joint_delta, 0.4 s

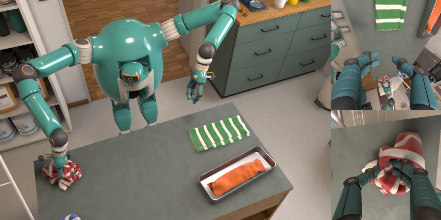R joints 105 77 -123 90 -85 61 31, 480 -475 911, 5 -26 -96, -100 2 -6, 25, tips 0 -22 145, 12 21 147, -12 21 147. L joints 135 91 -121 128 -71 47 49, 407 205 1079, 31 -35 -88, 94 -1 34, 26, tips 0 22 145, 12 -21 147, -12 -21 146. Torso joints 485. Base. Camera 1264 -240 2101, -62 22 -76, 34 94 -1

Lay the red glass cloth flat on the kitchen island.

R499499500499500500500485t500508500i500492500m500492500 L500500500500500500500501t500500500i500499500m500500500
